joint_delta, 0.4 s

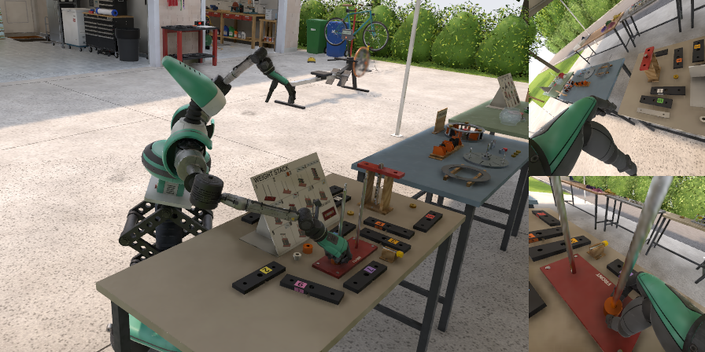R joints 95 82 -97 81 99 -33 25, 586 -497 35, 16 37 -91, 92 -39 0, 28, tips 16 25 124, 24 68 125, 7 68 125, -10 43 56, -22 42 51. L joints 148 60 -88 105 97 -98 46, 458 233 417, 0 0 -100, -100 0 0, 96, tips 15 12 123, 21 -106 124, 4 -106 125, -13 -107 122, -28 -104 102. Torso joints 185. Base. Camera 144 -1925 907, 11 92 -37, 99 -10 5

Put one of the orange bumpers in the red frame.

R501501501502497499503506t500497500i500503500m500504500r500500500l500500500 B500500500
